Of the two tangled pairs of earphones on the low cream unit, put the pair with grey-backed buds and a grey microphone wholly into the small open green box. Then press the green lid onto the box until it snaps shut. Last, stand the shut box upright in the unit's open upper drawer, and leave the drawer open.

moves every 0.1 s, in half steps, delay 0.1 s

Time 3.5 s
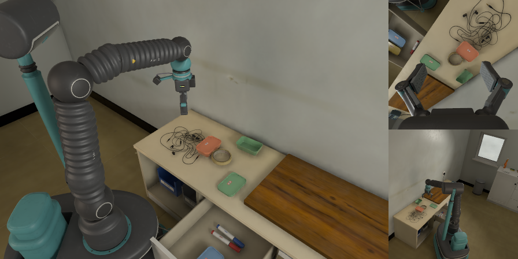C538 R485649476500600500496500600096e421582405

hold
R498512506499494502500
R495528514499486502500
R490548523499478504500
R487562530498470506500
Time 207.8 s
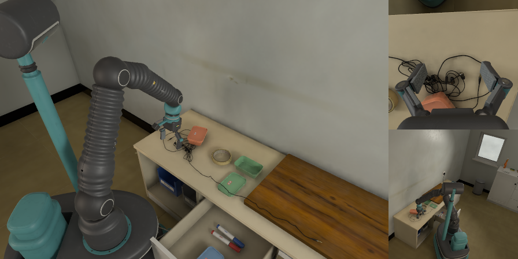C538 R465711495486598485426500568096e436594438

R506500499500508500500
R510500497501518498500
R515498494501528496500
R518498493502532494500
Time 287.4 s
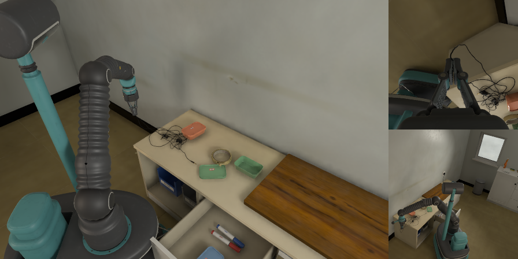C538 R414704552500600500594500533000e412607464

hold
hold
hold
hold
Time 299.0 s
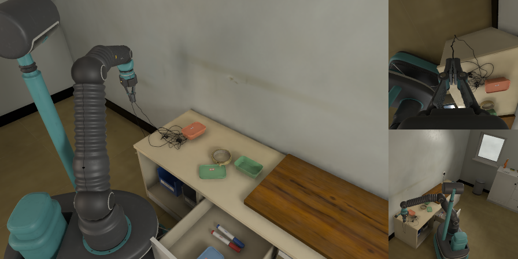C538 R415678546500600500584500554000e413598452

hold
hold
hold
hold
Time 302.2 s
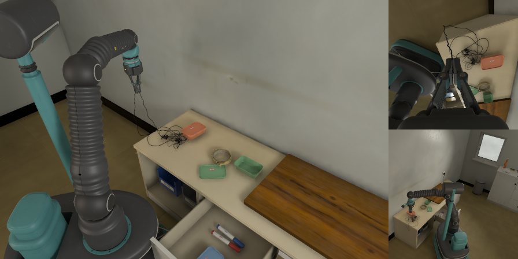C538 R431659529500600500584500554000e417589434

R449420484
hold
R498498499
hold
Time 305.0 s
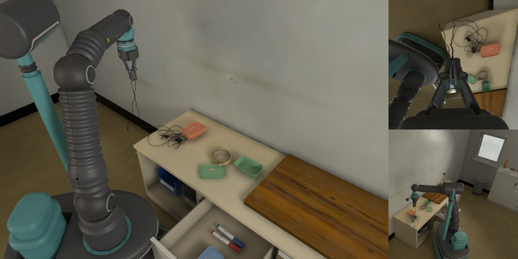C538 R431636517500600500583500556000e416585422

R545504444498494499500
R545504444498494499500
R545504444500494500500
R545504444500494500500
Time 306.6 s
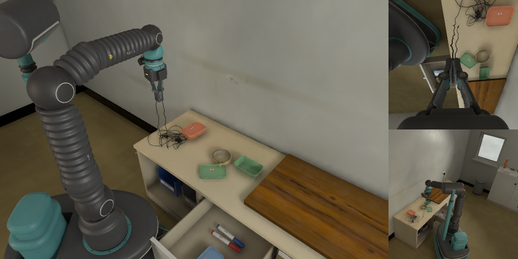C538 R462639479500600500574500567000e413581396

hold
hold
hold
hold
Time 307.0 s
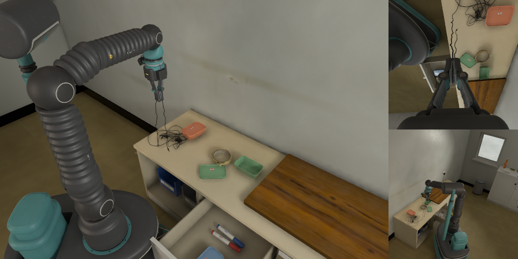C538 R462639479500600500574500567000e413581396

hold
hold
hold
hold
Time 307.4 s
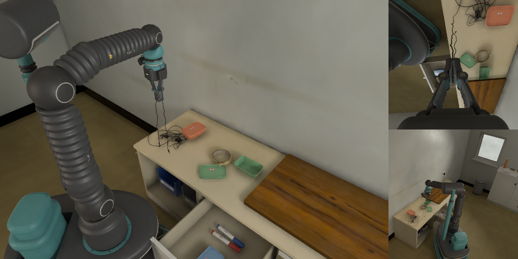C538 R462639479500600500574500567000e413581396

hold
hold
hold
hold
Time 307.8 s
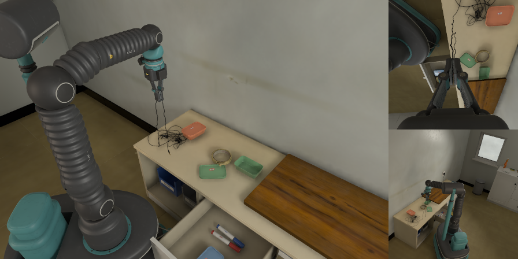C538 R462639479500600500574500567000e413581396

hold
hold
hold
hold
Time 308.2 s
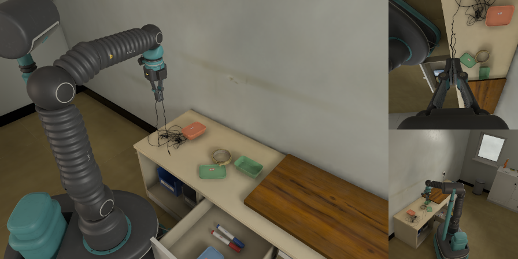C538 R462639479500600500574500567000e413581396

hold
hold
hold
hold
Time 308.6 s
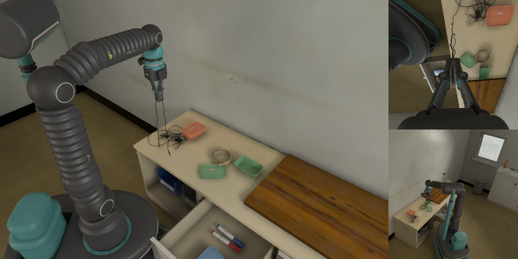C538 R462639479500600500574500567000e413581396

hold
hold
hold
hold
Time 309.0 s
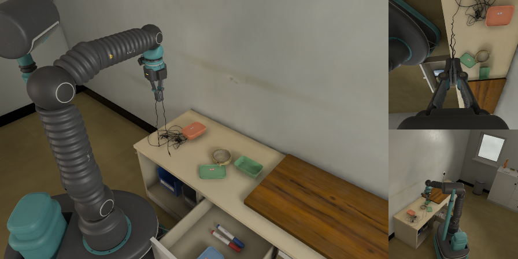C538 R462639479500600500574500567000e413581396

hold
R484514505
R468528508
R469538504500502500500
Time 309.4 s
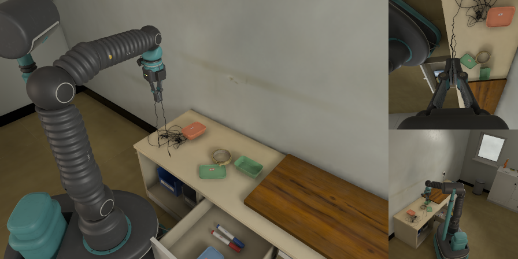C538 R460641480500600499574500567000e413581396

R484542495502506501500
R513546477502512501500
R540548458500516500500
R555550449500518500500
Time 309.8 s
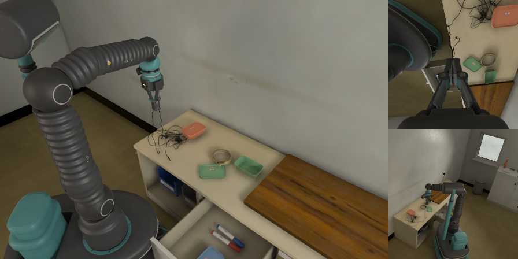C538 R459650477500600500578500563000e412581394

R556554450500520500500
R555560451501520498500
R555566451500520497500
R554570453498520499500
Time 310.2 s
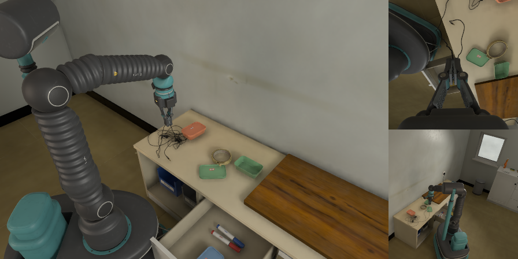C538 R471662467500600501586500551000e411581394

R553572455498522499500
R553572455500522500500
R554574453500522500500
R555574454498522499500
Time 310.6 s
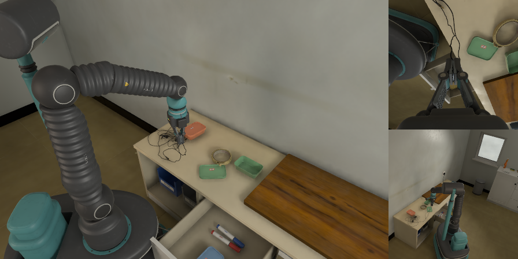C538 R482677457499600500593501537000e415581397

R554574456500522497500
R553574455500522497500
R551572456498522499500
R546570463498520499500
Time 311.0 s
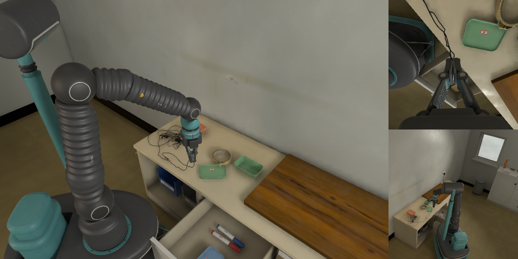C538 R493693447499600500598500521000e424582402

R539568469500520497500
R531566476500522497500
R523564483500522500500
R520558487500520500500
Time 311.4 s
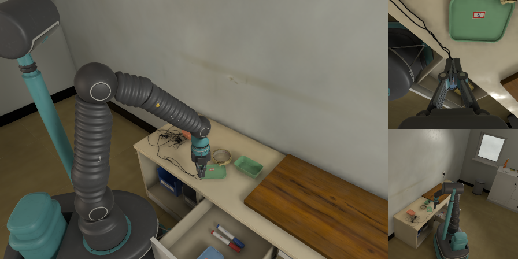C538 R501708441500600500600500506000e436584407

R515548491498518499514
R509528495
R504510498501504498500
hold
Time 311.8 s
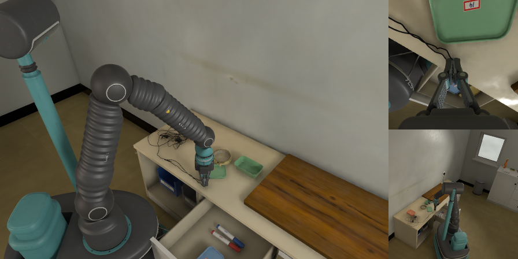C538 R503716439500600500600500496000e444587410

hold
hold
R498496499
R500480500
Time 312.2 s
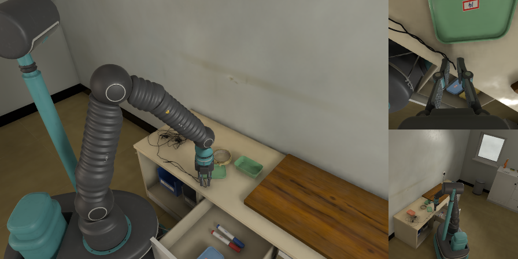C538 R503716439500600500600500495014e444587410

R500462500
R500454500
R500460500
R500476500
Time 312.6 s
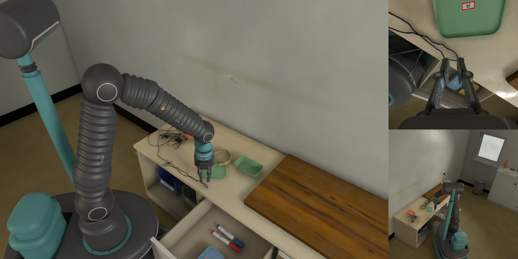C538 R503708439500600500600500495014e440586408

R500492500
hold
hold
hold
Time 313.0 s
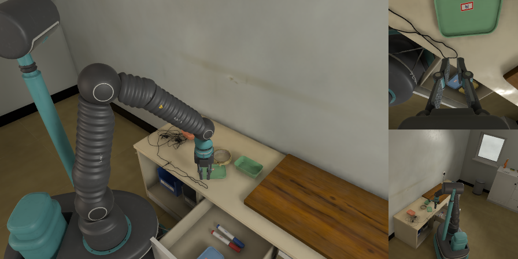C538 R503706439500600500600500495014e438585407

hold
hold
hold
hold
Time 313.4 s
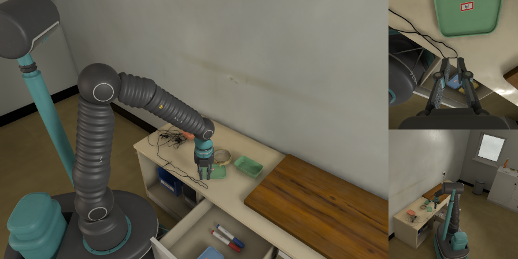C538 R503706439500600500600500495014e438585407

hold
hold
hold
hold
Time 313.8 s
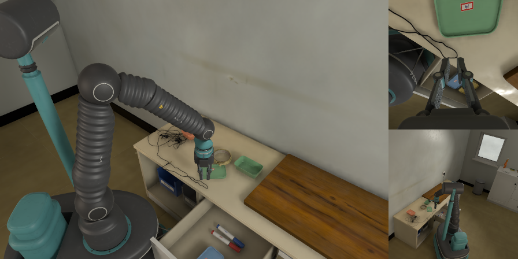C538 R503706439500600500600500495014e438585407

hold
hold
hold
hold
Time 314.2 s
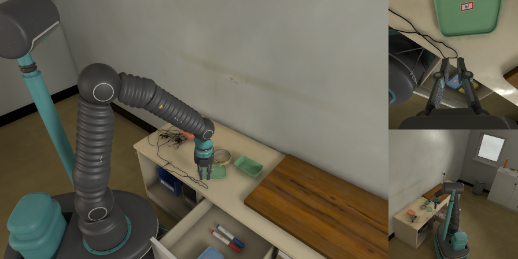C538 R503706439500600500600500495014e438585407

hold
hold
hold
hold
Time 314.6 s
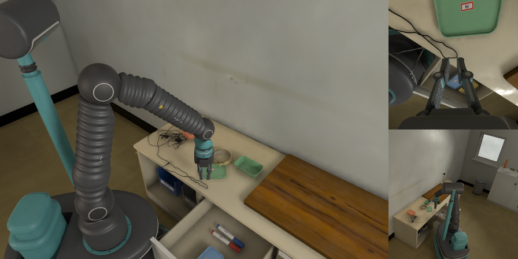C538 R503706439500600500600500495014e438585407

R487500510500478500516
R474500521500456500500
R466500527500442500500
R467500530500438500500
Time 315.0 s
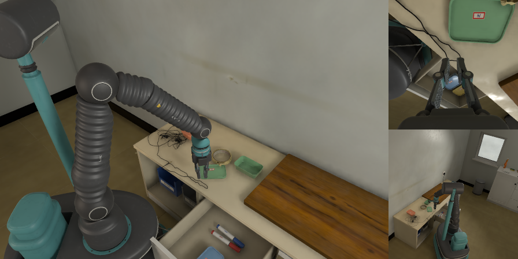C538 R500706442500600500599500516015e436585407

R463502532500432500500
R458502536500424500500
R452500539500416500500
R451500541500412500500
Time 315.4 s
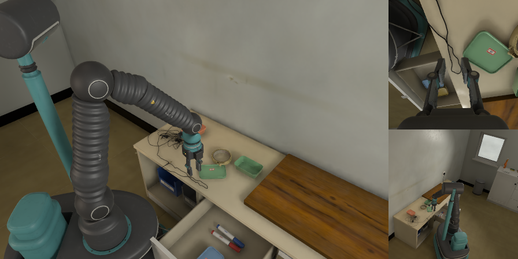C538 R492707449501600500577500563030e433584408

R447502543500408503500
R446502544500406503500
R447502543502406501500
R450502542502410501500
